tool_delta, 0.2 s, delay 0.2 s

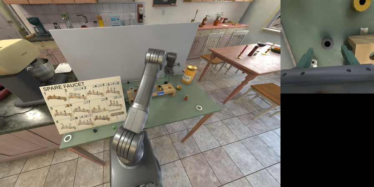R 271 580 775, 0 100 0, 24 0 -97, 70. Base. Head -14 46. Camera 662, 0 72 70, 100 0 0

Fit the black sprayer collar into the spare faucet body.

R501501529500500500482 B500500500
